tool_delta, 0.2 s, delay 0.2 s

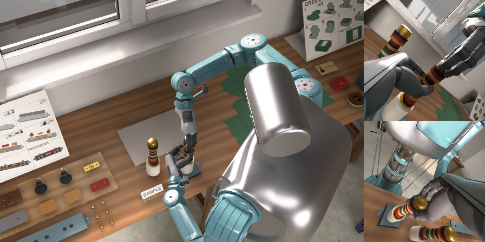R 81 1325 881, 0 100 0, 15 0 -99, 39, tips 15 20 124, 24 74 126, 6 73 125. L 80 1387 878, 64 4 77, 77 0 -64, 12, tips 15 -29 124, 15 -66 125, 6 -45 63. Base. Camera 1558, 3 81 59, 100 -4 0

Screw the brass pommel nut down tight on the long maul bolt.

R501501500501500407499t500500500i500500500m500500500 L500500500500500500488t501483495i503517495m500500500 B500500500
